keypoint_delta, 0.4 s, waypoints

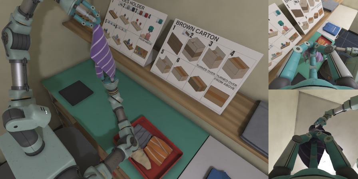R -118 578 745, -23 -95 22, -47 -9 -88, 0, tips 0 -6 148, 5 3 147, -8 8 148. L -139 327 709, 83 54 -12, 14 -43 -89, 0, tips 0 5 148, 6 -3 148, -8 -6 148. Base. Camera 1043, 4 71 70, 100 -6 0

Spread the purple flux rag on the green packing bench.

R506500491532499527462504479t500529480i469482470m535476468 L499500504505482458494519535t500471479i466519468m535522467 B500500500
